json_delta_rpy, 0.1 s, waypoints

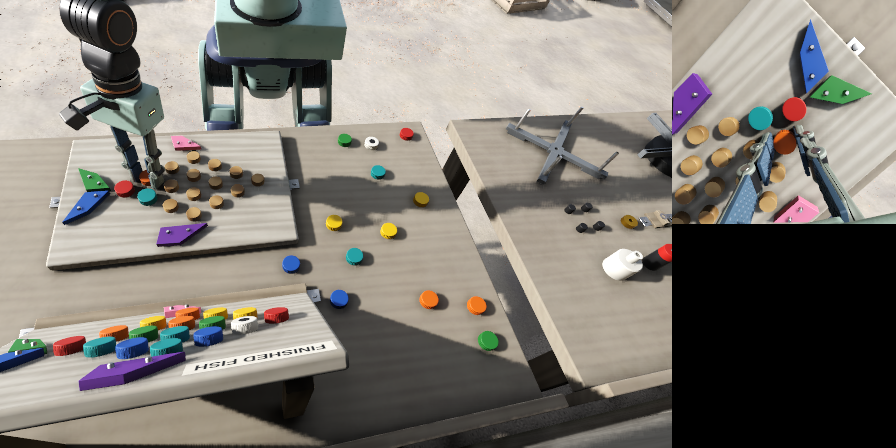R 356 -242 43, 11 -5 -99, -45 -90 0, 30. Base. Camera 868 -23 639, -53 18 -83, 14 98 13

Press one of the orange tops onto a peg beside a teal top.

{"arm": {"position": {"x": -0.9, "y": -0.1, "z": 2.0}, "rotation": {"roll": 0.1, "pitch": 0.5, "yaw": 0.2}, "grip": 0.27}, "base": {"forward": 0.2, "left": -0.1, "turn_left": 0.0}}
